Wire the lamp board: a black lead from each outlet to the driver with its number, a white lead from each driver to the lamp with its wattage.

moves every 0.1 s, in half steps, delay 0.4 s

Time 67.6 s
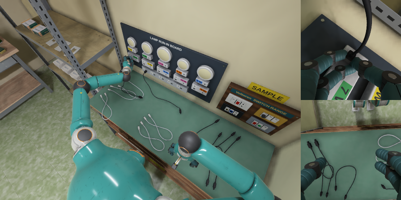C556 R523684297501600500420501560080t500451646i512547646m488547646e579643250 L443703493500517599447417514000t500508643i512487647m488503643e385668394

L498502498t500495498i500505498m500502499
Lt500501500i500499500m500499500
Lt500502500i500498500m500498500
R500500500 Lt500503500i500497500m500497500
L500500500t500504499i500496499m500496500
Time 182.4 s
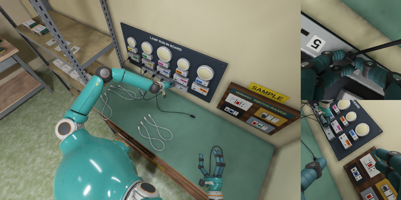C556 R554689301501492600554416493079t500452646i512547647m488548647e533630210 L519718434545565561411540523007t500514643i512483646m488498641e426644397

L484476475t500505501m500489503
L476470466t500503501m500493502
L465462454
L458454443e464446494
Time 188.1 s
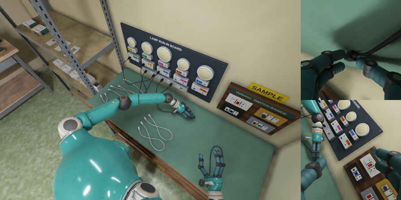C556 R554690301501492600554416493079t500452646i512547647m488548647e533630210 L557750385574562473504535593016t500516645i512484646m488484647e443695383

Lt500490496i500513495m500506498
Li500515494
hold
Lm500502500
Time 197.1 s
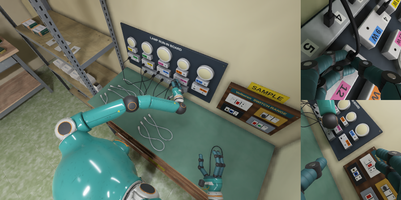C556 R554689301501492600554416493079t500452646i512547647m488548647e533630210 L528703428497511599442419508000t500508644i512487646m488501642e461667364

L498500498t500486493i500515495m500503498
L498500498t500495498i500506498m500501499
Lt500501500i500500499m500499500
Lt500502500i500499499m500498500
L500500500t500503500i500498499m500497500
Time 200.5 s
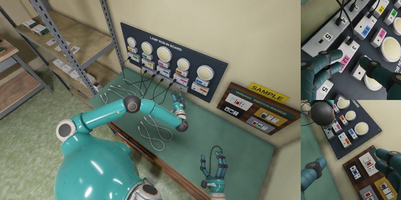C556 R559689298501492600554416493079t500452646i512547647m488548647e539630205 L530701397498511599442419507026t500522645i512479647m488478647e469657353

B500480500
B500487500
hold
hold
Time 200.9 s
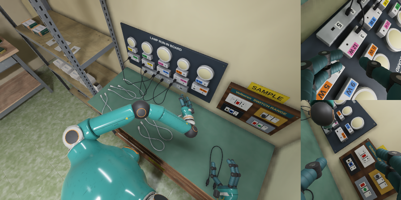C556 R570690290501492600554416493079t500452646i512547647m488548647e549630198 L541701389498510599442419507026t500522645i512479647m488478647e480657345

hold
hold
hold
hold
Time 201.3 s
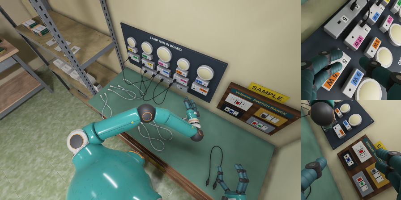C556 R574690287501492600554416493079t500452646i512547647m488548647e552630195 L545701386498510599442419507026t500522645i512479647m488478647e482657343

hold
hold
L489502481498502500500
L481502461494506502500
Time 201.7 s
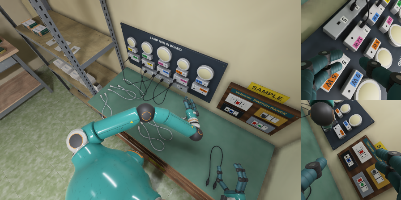C556 R573690287501492600554416493079t500452646i512547647m488548647e552630196 L544701386498510599442419507026t500522645i512479647m488478647e482657343

L479502450488514503500
L482504445482520503500
L486508441478524502500
L492508439476526504500
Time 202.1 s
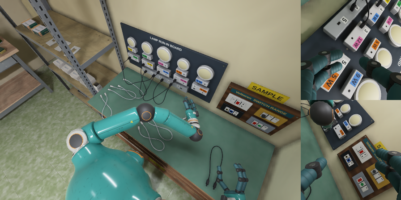C556 R573690287501492600554416493079t500452646i512547647m488548647e552630196 L543701383500512599442419509026t500522645i512479647m488478647e481654344

L496510442476526506500e481464515
L500510442476526504500e483470513
L502512442476526504500e485480515
L504514442476526504500e487484513
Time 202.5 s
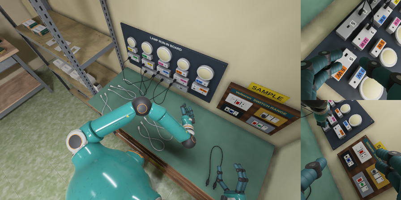C556 R573690287501492600554416493079t500452646i512547647m488548647e552630196 L539703371515526595447421530026t500522645i512479647m488478647e477645349

L508512444476526504500e487488515
L510514445476526504500
L510514445476526504500
L510514447476526504500
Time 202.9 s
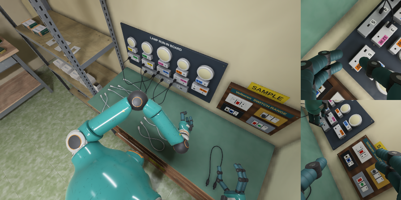C556 R573690287501492600554416493079t500452646i512547647m488548647e552630196 L540705357532544584459427554026t500522645i512479647m488478647e474639352

L512514447478526504500
L514516449478526504500
L515516449476528504500
L515516449476528504500
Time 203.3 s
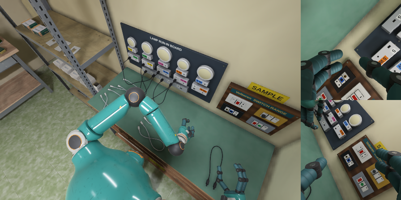C556 R573690287501492600554416493079t500452646i512547647m488548647e552630196 L542709344546559567474437573026t500522645i512479647m488478647e471639356

L515516451476526504500
L515518451476526504500
L517518451476526504500
L517518451476528504500
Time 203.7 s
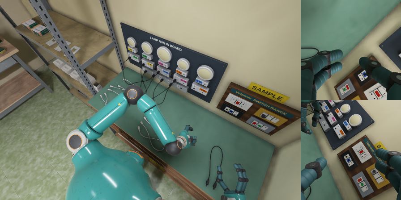C556 R573690287501492600554416493079t500452646i512547647m488548647e552630196 L545712332555571544492451587026t500522645i512479647m488478647e469641360

L519518453476528504500e497524512
L519520455476526504500
L519520455476526504500
L517524455476528504500
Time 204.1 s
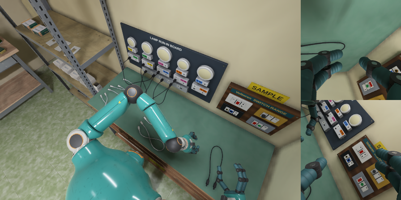C556 R573690287501492600554416493079t500452646i512547647m488548647e552630196 L549716320559579519512468594026t500522645i512479647m488478647e468647364

L519520457476528504500
L519522457478526504500
L519522459478526504500
L519522461476528504500
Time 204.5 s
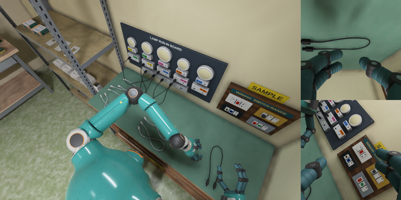C556 R573690287501492600554416493079t500452646i512547647m488548647e552630195 L553721309557582492532487594026t500522645i512479647m488478647e469654366

L519524463476526504500
L519526463476526504500
L518526465478528502500
L518526469478528502500
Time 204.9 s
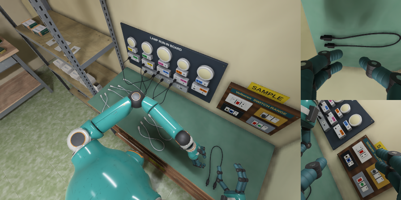C556 R573690287501492600554416493079t500452646i512547647m488548647e552630195 L557725299549580467551505586026t500522645i512479647m488478647e471665365

L516528473478526504500
L514530477478526504500
L509528483480522503500
L507524488484516501500
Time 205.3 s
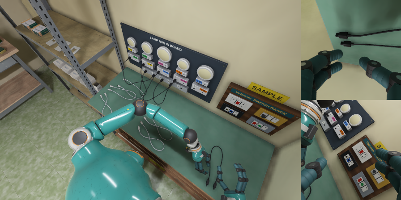C556 R573690287501492600554416493079t500452646i512547647m488548647e552630195 L560730291538573443566521572026t500522645i512479647m488478647e474682359

L502516496492510499500
hold
hold
hold
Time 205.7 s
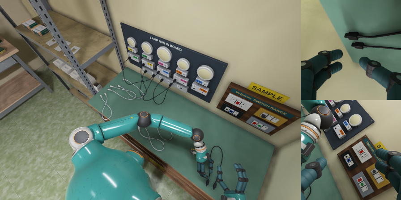C556 R573690287501492600554416493079t500452646i512547647m488548647e552630195 L563736286524563426577534554026t500522645i512479647m488478647e477692347

L505512486
L508526470t500501500i500499500m500499500
L508536468
L508538476
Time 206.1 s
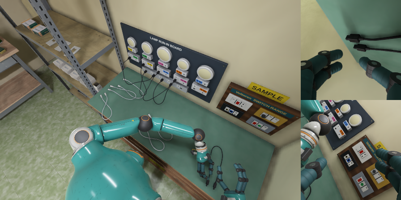C556 R573690287501492600554416493079t500452646i512547647m488548647e552630195 L563737285522561424578535551026t500522645i512479647m488478647e477693346

L505534484500502500500
L503526490
L500520496
L500514500
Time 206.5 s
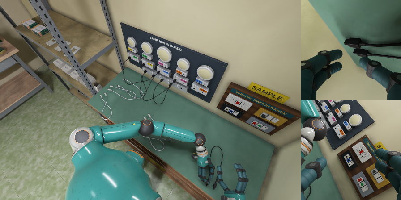C556 R573690287501492600554416493079t500452646i512547647m488548647e552630195 L564744279522561424578535551028t500523645i512478647m488478647e479696338

L502508500
L500504500
Lt500502501
hold
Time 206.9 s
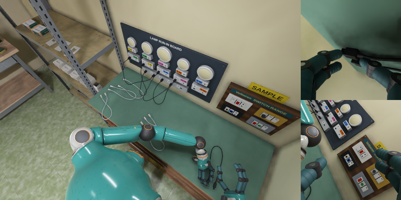C556 R573690287501492600554416493079t500452646i512547647m488548647e552630195 L565748278521561424579535550028t500522645i512478647m488478647e480697334

Lt500501501m500501500
L500504500t500497500i500503500m500504499
L502504500t500493498i500506498m500507498
Lt500488496i500510497m500511497
L500504498t500485494i500513496m500513496
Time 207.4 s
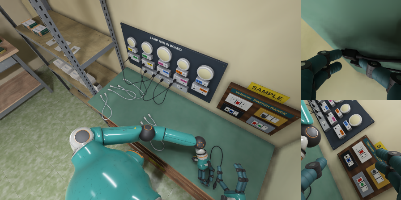C556 R573690287501492600554416493079t500452646i512547647m488548647e552630195 L565749278522561424579535550027t500522645i512478647m488478647e480697334

L500502500t500491496i500510497m500508497
Lt500498500i500509498m500501500
Li500511497
Lm500499502
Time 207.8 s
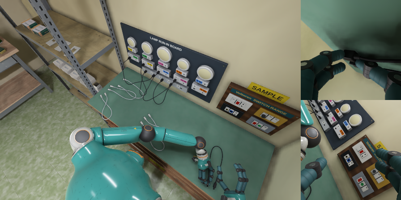C556 R573690287501492600554416493079t500452646i512547647m488548647e552630195 L565749278521561424579535550011t500513643i512481646m488488644e480697332

Lt500496499m500501500
Lt500495499i500511497
Lt500494498i500511496m500502499
Li500512496
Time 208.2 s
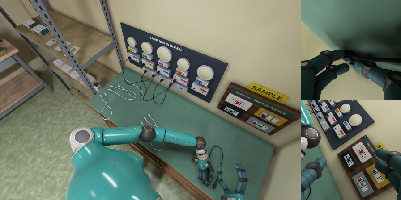C556 R573690287501492600554416493079t500452646i512547647m488548647e552630195 L565749278521561424579535550011t500514643i512482646m488490644e480697332

Lt500494498i500513496m500502500
Li500513495
Lt500493498i500514495m500502500
Li500515495
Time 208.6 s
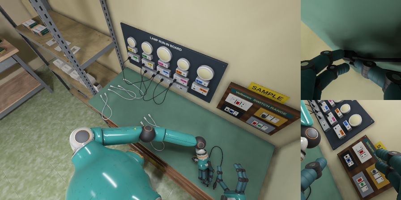C556 R573690287501492600554416493079t500452646i512547647m488548647e552630195 L565749278521561424579535550010t500513643i512482647m488491644e480697332

Lt500493498m500502499
Lt500493498m500502499
L500498500t500498500i500508497m500498501
L504486500500494500500t500499500
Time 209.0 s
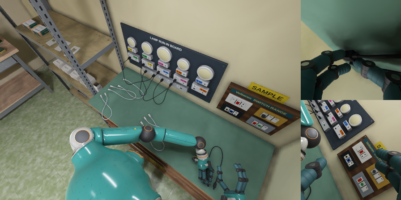C556 R573690287501492600554416493079t500452646i512547647m488548647e552630195 L565749278521561424579535550004t500511643i512486646m488493644e480697332

L508472503500488500500t500498499m500498501e493492542
L516468507500478500500t500497499
L523468510500470500500t500496499i500508498
L531472512500466500500
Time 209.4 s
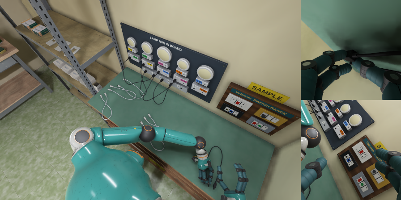C556 R573690287501492600554416493079t500452646i512547647m488548647e552630195 L566748278523561424578535552005t500512644i512486646m488493644e480697334

L535480514500464500500
L537488515498464498500i500508497
L539492515498462498500m500501501e506476506
L539498515500462500500e510470499
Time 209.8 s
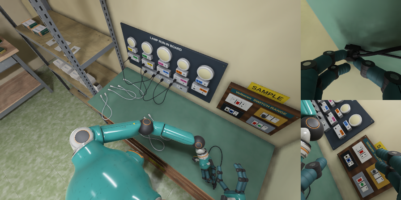C556 R573689287501492600554416493079t500452646i512547647m488548647e552630196 L571741281537562431565535567006t500512644i512486646m488492644e478694343

L539502515500464500500t500495499m500501500e513470489
L537510513500464500500
L537514513500462500500i500509496m500501499
L533522512500464500500
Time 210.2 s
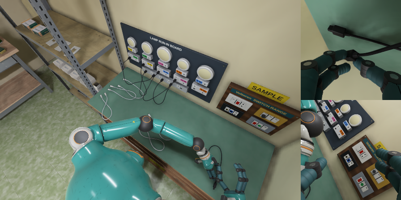C556 R573689287501492600554416493079t500452646i512547647m488548647e552630195 L580740284555562444544535583005t500512644i512486647m488493645e479689345

L527528510500466500500t500494498i500510497m500501500
L518528505498474498500t500495498
L510526503498482500500i500508497e508496468
L506516502t500499500i500503499
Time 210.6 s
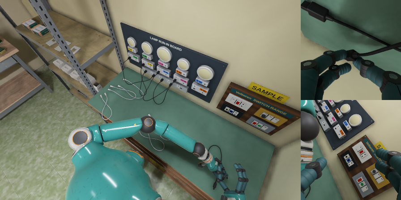C556 R573690287501492600554416493079t500452646i512547647m488548647e552630196 L588743287568562461520535592005t500512645i512486646m488494644e483683338

L502506500500496500500t500501500i500499499m500499500
Lt500503500i500498499m500497500
Lt500504500i500497499m500495500
Lt500504500i500497500m500495500
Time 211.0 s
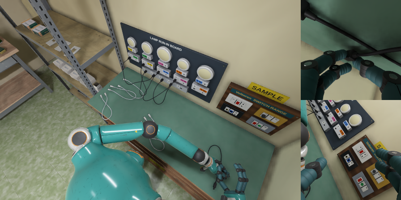C556 R573690287501492600554416493079t500452646i512547647m488548647e552630195 L591749288573562471507535593004t500511645i512486647m488494644e485682332

Lt500504500m500495500
Li500500501m500495501
Li500501500m500495502
Li500501500m500496502
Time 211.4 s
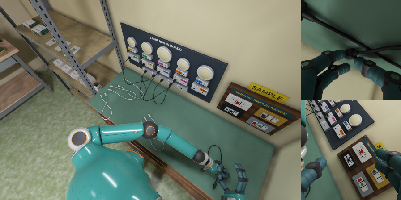C556 R573690287501492600554416493079t500452646i512547647m488548647e552630196 L591749288574561472506535593012t500515645i512483646m488490644e485682331

Lm500497501
hold
hold
L498504500t500499500i500502499m500501500
L498508498t500495498i500505498m500504499
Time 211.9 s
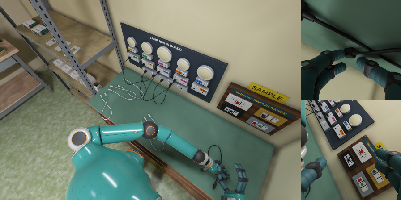C556 R573690287501492600554416493079t500452646i512547647m488548647e552630196 L591749288574562472506535593018t500518645i512482647m488484646e485682331

L498508498t500496500i500505500m500504500
Lt500497501m500504501
Lt500503501i500498501m500503501
Lm500504500
Lm500505500
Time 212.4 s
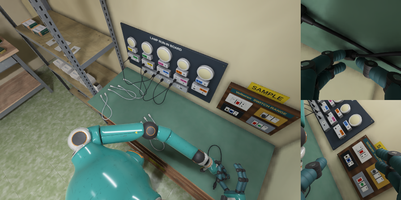C556 R573690287501492600554416493079t500452646i512547647m488548647e552630196 L591750288574562472507535593012t500515644i512485646m488486646e485683331

Lm500505500
Lt500502501m500505500
Lt500498500i500504499m500502499
Lt500491497i500509497m500506497
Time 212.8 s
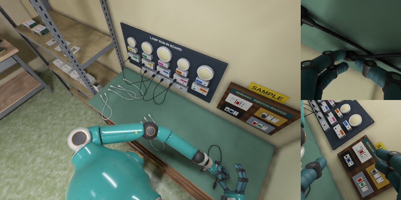C556 R573690287501492600554416493079t500452646i512547647m488548647e552630195 L590750288574561472507535593011t500515645i512484647m488490647e485683331

Lt500485494i500514495m500510495
Lt500491496i500509497m500506497
Lt500496499m500502499
Li500510496
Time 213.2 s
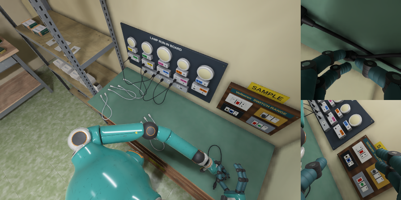C556 R573690287501492600554416493079t500452646i512547647m488548647e552630196 L590750288574562472506535593006t500513644i512486646m488495646e485683331

Lt500496499i500511496m500501500
Lt500495498
Lt500494498m500502500
Li500511496m500502499
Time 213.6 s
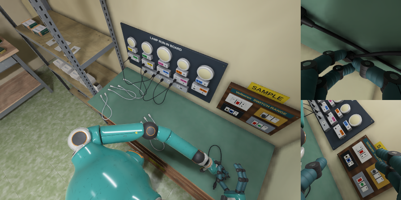C556 R573690287501492600554416493079t500452646i512547647m488548647e552630196 L590750288574562472506535593001t500511644i512486647m488500643e485683331

Lt500493497
L500498500t500491496i500513495m500504498
L500490502t500489495i500515494m500505497
L502478504t500489495m500506497
L503466508504498496500t500489495i500516494
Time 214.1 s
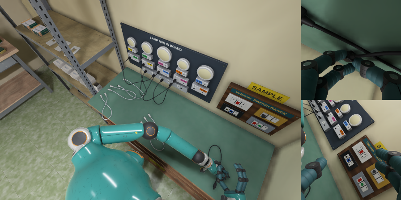C556 R573690287501492600554416493079t500452646i512547647m488548647e552630196 L590750288574562472506535593000t500511644i512486647m488500644e485683331

L501456514506496494500
L502440522511492491500t500488495i500517493
L504424530515490485500m500506497
L506410536519488483500t500487494i500518492
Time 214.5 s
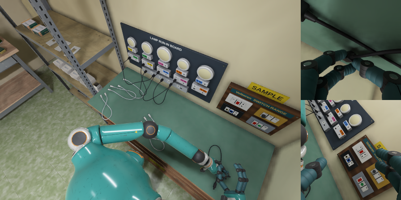C556 R573690287501492600554416493079t500452646i512547647m488548647e552630196 L591747288574561472506535594000t500510643i512486647m488502643e485679333

L507406543521488483500
L505410546521488483500t500486494i500519492m500507497e492448524
L503412548521488485500
L503412550523488486500t500486493i500520491m500507496
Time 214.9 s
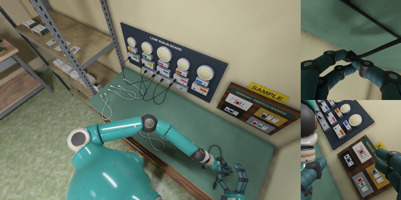C556 R573690287501492600554416493079t500452646i512547647m488548647e552630196 L592732294580557483503525597000t500510644i512486647m488502643e484671341

L502414554523486486500t500485493i500521491m500508496
L500416556523486488500
L496418558525486490500t500484492i500521490m500508495e487444507
L494420562527484490500e486444505
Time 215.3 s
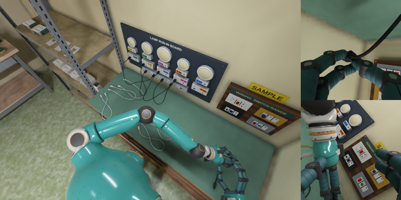C556 R573690287501492600554416493079t500452646i512547647m488548647e552630195 L593712305588548499496509600000t500509644i512486647m488503643e481660346

L492424566529484490500e486448503
L489426569529484492500
L485430569528482494500
L481440571530480496500
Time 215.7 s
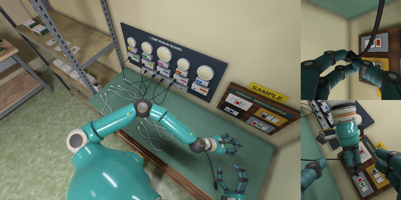C556 R573690287501492600554416493079t500452646i512547647m488548647e552630196 L593693318591538517485491599000t500509644i512487647m488503643e479648348

L479448571530478498500
L475458572530478498500
L471468572528478500500
L467480572526476502500i500522489e492480499
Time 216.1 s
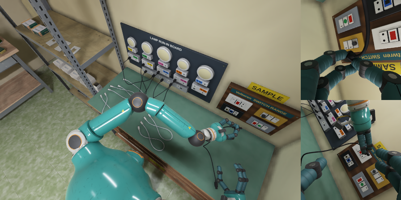C556 R573690287501492600554416493079t500452646i512547647m488548647e552630196 L590677334589527536472471591000t500509644i512487647m488503643e475638349

L463488570526474504500e494482496
L459502565526472506500e500494496
L455514565522470507500e502504502
L454528563520470507500e506510500
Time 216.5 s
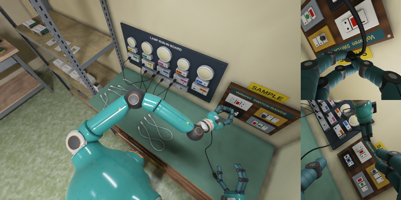C556 R573690287501492600554416493079t500452646i512547647m488548647e552630196 L584669351582516555458452577000t500509644i512487647m488503643e472633350

L450536561520470507500
L448546555518468507500
L446556554516468507500
L444566550513468509500
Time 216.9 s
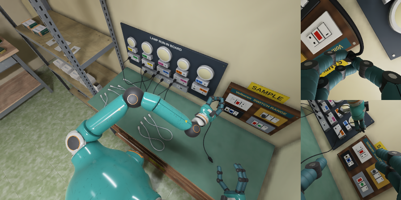C556 R573690287501492600554416493079t500452646i512547647m488548647e552630196 L574670367568508573446438557000t500509644i512487647m488503643e472633350

L445572546511468509500e520550497
L447576543512468507500
L449578539510470505500
L449584537508470505500
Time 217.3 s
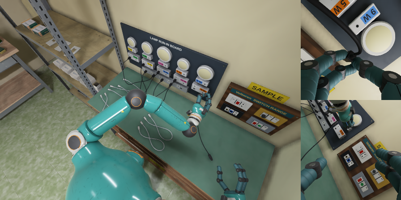C556 R573690287501492600554416493079t500452646i512547647m488548647e552630196 L562681380548500588439428534000t500509644i512487647m488503643e475641351

L450584535510468507500
L454584531510468507500
L460580531508470505500
L470564530508474505500
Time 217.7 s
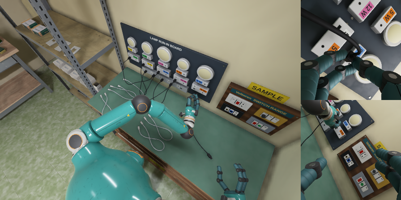C556 R573690287501492600554416493079t500452646i512547647m488548647e552630196 L550697389527495596437423513000t500509644i512487647m488503643e479656351

L482542525506480504500
L491520513504488502500
L498506504
hold
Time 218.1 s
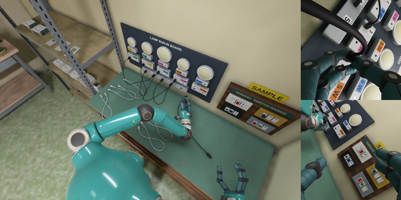C556 R573690287501492600554416493079t500452646i512547647m488548647e552630196 L540715396504489599440420493000t500509644i512487647m488503643e480676348

hold
hold
hold
hold
